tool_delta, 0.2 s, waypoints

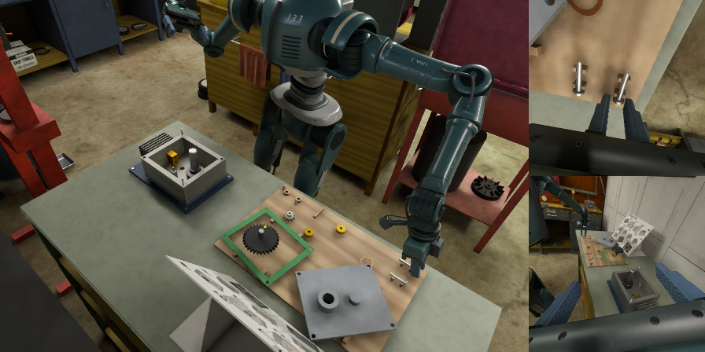R -222 453 1121, 41 25 -87, -77 -41 -48, 110. L 409 769 489, 18 97 -16, 65 0 76, 21. Base. Camera 800, 2 69 73, 100 -3 0

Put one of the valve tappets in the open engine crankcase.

L500500500500500500497
